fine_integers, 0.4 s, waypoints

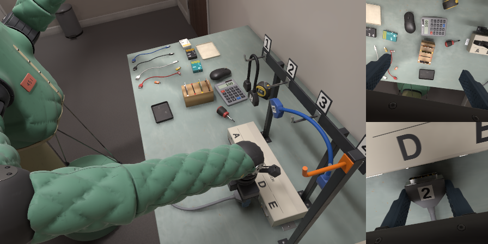R 803 -513 28, 0 0 -100, 8 -100 0, 54. L 898 7 473, 0 0 -100, 0 -100 0, 110. Camera 651 -833 775, 2 67 -74, 98 -17 -12
80281,-51321,2842,31379,1233,-2,5378,89798,741,47301,-31394,-26,16,11000

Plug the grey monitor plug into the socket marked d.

81576,-51192,2886,31374,1246,3,4073,89778,695,47251,-31400,-29,0,11000
